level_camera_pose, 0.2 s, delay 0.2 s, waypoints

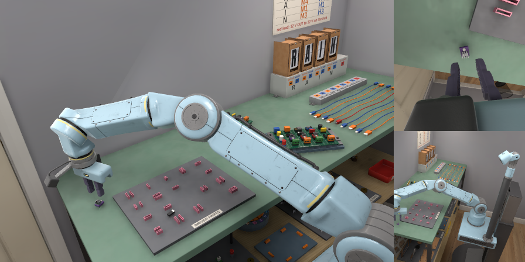R -334 519 681, 0 100 1, 87 1 -49, 26. Base. Camera 577, -4 47 88, 100 8 0
R416630420500600501587501451026 B500500500

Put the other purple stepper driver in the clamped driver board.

R417634420500600501587501451026 B500501500
